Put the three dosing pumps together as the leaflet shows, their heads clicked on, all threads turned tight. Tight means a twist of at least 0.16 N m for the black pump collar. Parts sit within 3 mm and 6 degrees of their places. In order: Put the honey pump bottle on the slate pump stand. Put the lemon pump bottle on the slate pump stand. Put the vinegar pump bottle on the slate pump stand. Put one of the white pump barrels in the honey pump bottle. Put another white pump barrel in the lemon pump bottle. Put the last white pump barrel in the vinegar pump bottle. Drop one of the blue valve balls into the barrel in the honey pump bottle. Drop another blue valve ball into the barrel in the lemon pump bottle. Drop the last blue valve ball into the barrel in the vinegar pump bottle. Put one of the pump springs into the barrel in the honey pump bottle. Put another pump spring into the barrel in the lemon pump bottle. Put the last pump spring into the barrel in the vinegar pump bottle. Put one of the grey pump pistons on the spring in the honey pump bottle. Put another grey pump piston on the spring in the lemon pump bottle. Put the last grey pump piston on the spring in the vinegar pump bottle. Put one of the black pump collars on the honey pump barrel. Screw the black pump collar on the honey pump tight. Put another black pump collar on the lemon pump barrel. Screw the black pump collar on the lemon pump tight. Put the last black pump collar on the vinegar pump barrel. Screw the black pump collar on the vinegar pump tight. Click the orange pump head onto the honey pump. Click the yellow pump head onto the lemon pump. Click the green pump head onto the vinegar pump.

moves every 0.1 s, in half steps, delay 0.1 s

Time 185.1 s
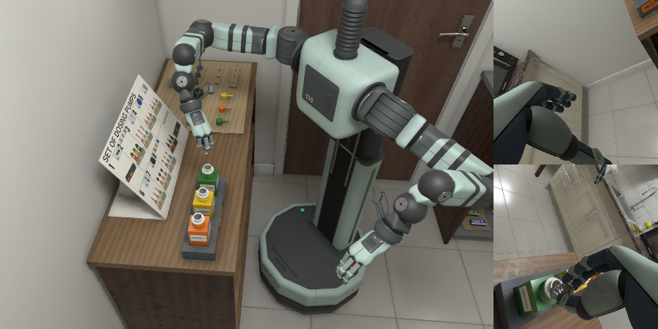C546 R468710466500600500548499412012t512526604i520550605m505551605r492535551e463664554 L564716370500600501587500549081t513510603i518411604m503411605r489410602e645682399

R505518467500488500500t501509498m500496499r500500498
R500520491500496500500i499495499r500501498
R501514502498498501500t501507499i499496499m500497499
Rt501504499
Rt501503499i499498499m500498499r500500501
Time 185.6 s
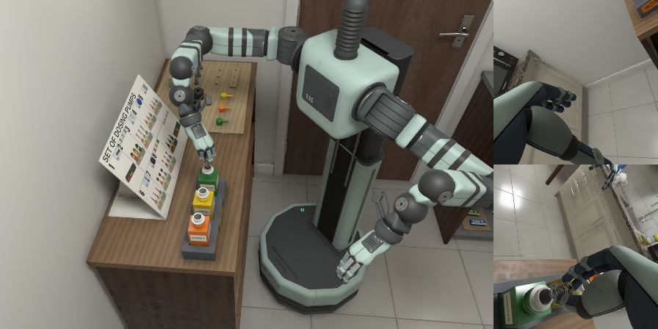C546 R469714460500600499556500417012t512526604i520550606m505551605r492536548e462664543 L564716371500600501587500549081t513510603i518411604m503411605r489410602e645682399

R502498504
R502500504t501503500m500499500r500499502
R500506504i500498500r500499502
R500514504t501505499
R502518504t501504498
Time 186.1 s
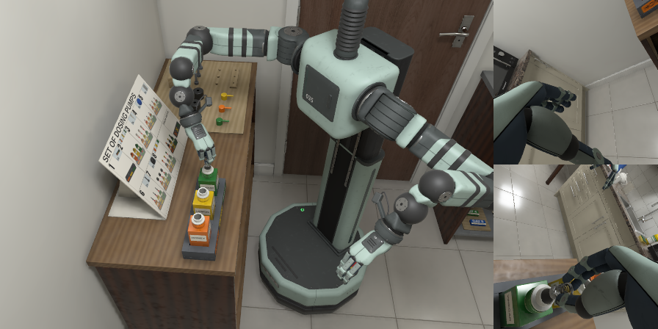C546 R469715460500600499556500417013t513525605i520550606m505551605r492535550e462664543 L564716370500600501587500549081t513510603i518411604m503411605r489410602e645682399

R502520504500500500500t500503499r500500501e501518497
R502518504t500502499
R501516502t500501500r500500502
Ri499498499m500499499
Rr500499502
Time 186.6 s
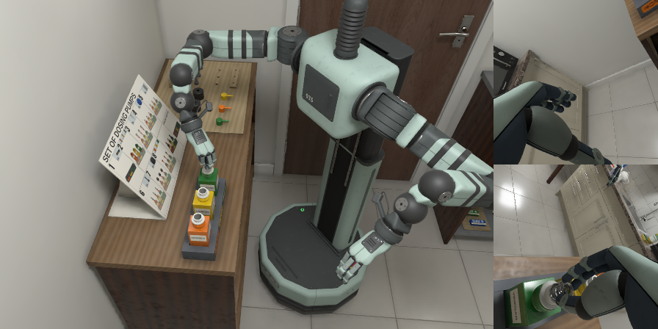C546 R469720460500600500556500417014t513525604i520550606m505551605r492535552e462668544 L564716370500600501587500549081t513510603i518411604m503411605r489410602e645681399

R502498504
Rt501503500
Rt501506499m500499500
Rr500501499
Rt501505499r500501498
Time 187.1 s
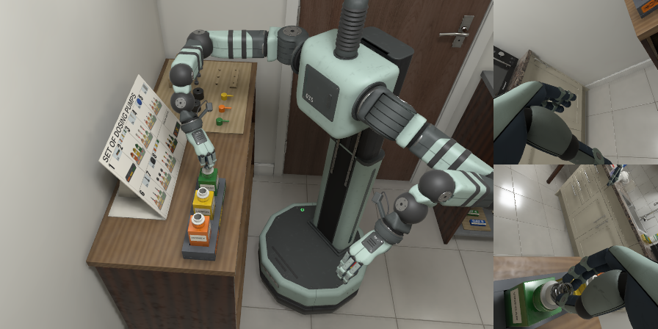C546 R469720460500600500556500417013t513525605i520550606m505551605r492534553e462668544 L564716371500600501587500549081t513510603i518411604m503411605r489410602e645681399

R501500506t500503499
Rt500502499
R502498504
Rt500502500m500499500r500499501
Rt500504499
